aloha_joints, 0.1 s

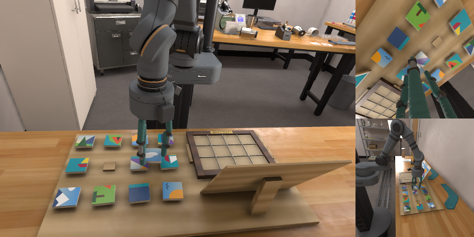R joints -5 28 23 124 -11 39 -29, 493 -108 72, -1 -1 -100, -6 -100 1, 59. Torso joints 736. Base. Camera 931 -130 483, -81 16 -56, 14 99 8
[-0.086, 0.491, 0.407, 2.156, -0.191, 0.674, -0.508, 0.46, 0.736, 0.000, 0.000, 0.000]

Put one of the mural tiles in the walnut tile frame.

[-0.198, 0.468, 0.386, 2.198, -0.176, 0.653, -0.384, 0.37, 0.736, 0.000, 0.000, 0.000]
